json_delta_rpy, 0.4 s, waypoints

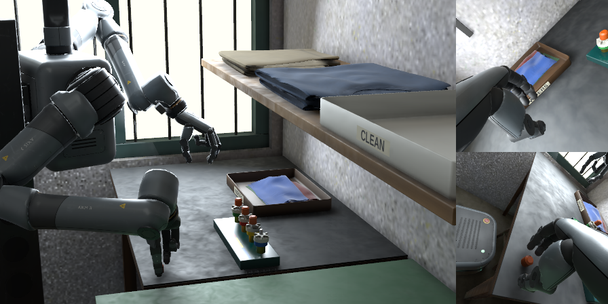R 136 -321 23, 0 -1 -100, 52 85 -1, 46, tips 16 16 124, 26 78 124, 6 78 124, -13 40 66. L 431 36 131, -1 0 -100, -88 47 1, 40, tips 17 -18 123, 26 -75 124, 6 -74 124, -13 -40 66. Base. Camera -443 -1588 633, 49 83 -26, 86 -51 -1

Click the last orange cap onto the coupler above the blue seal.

{"right": {"position": {"x": 0.0, "y": 0.0, "z": -7.5}, "grip": 0.47, "thumb": {"thumb_x": 0.0, "thumb_y": -0.2, "thumb_z": 0.0}, "index": {"index_x": 0.2, "index_y": 0.7, "index_z": -0.1}, "middle": {"middle_x": 0.0, "middle_y": 0.7, "middle_z": 0.0}, "ring": {"ring_x": -0.1, "ring_y": 0.3, "ring_z": -0.3}}, "left": {"position": {"x": 0.2, "y": -0.2, "z": -0.1}, "grip": 0.42, "thumb": {"thumb_x": -0.1, "thumb_y": -0.6, "thumb_z": -0.2}, "index": {"index_x": 0.4, "index_y": 0.1, "index_z": 0.0}, "middle": {"middle_x": 0.0, "middle_y": -0.8, "middle_z": 0.6}, "ring": {"ring_x": -0.2, "ring_y": -0.3, "ring_z": -0.6}}}
